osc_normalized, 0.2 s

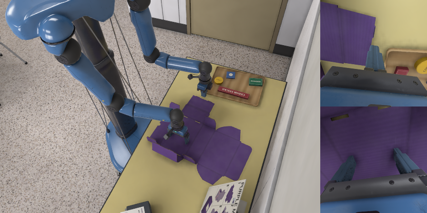R 454 4 775, 0 0 -100, -98 -18 0, 94. L 390 321 798, 1 -5 -100, -18 98 -5, 0. Base. Camera 1016 -550 2189, -45 37 -81, 74 67 -11

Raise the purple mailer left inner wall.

[0.000, 0.000, 0.000, 0.000, 0.000, 0.000, -0.99, 0.015, 0.032, -0.004, 0.000, 0.000, 0.000, 1.00, 0.000, 0.000, 0.000]
